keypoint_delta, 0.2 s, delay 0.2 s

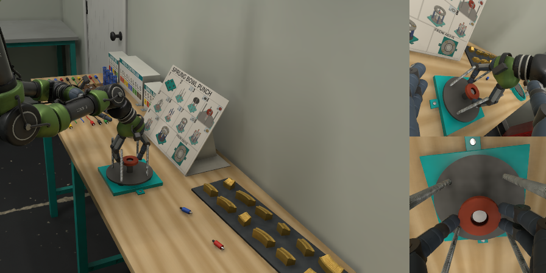R -186 705 1232, 0 100 0, -88 0 -48, 49, tips 0 -32 145, 12 34 146, -12 34 146. L -291 586 1340, 94 24 -26, -5 -65 -76, 126, tips 0 75 145, 12 -74 147, -12 -74 147. Base. Camera 783, 4 44 90, 100 -9 0

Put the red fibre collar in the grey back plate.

R500531500488499493513500507t500508499i500493499m500492499 L500500500 B500500500
